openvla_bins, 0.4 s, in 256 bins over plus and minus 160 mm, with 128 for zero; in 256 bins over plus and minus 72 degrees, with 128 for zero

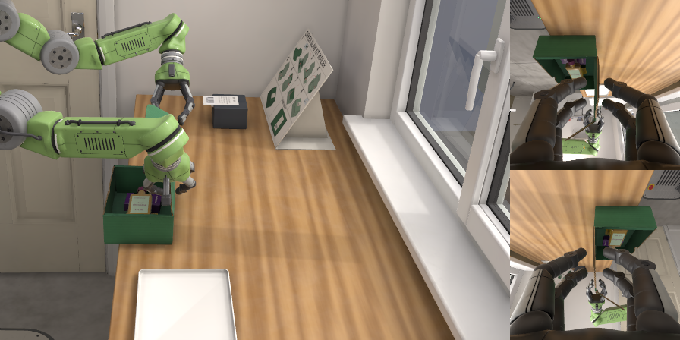R -187 28 1543, -6 34 94, -100 3 -8, 23, tips 18 -20 147, 18 20 147, -18 20 147, -18 -20 147. L -216 -135 1850, 4 97 -24, 100 -2 8, 25, tips 18 20 146, 18 -20 147, -18 -21 146, -18 20 147. Base. Camera 954, 7 -88 -47

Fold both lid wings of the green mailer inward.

127 135 146 128 128 128 17 128 133 128 128 124 128 128 124 128 128 132 128 130 146 123 128 128 128 23 128 124 128 128 132 128 128 131 128 128 124 128 128 128 128
